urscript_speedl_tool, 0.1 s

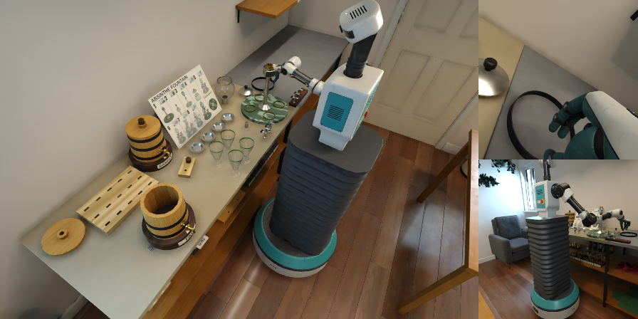R 247 980 1629, -13 98 15, -65 -20 73, 21, tips 15 29 125, 24 65 125, 6 65 125, -10 40 66, -22 39 60. Base. Camera 1857, 2 74 68, 100 -3 0

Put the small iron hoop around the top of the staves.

speedl(in_tool([-0.006, -0.027, 0.109, 0.00, 0.00, 0.00]), a=5)
rq_move(198)
set_thumb([0.000, 0.000, 0.000])
set_index([0.000, 0.000, 0.000])
set_middle([0.000, 0.000, 0.000])
set_ring([0.000, 0.000, 0.000])
set_little([0.000, 0.000, 0.000])
set_base([0.000, 0.000, 0.00])
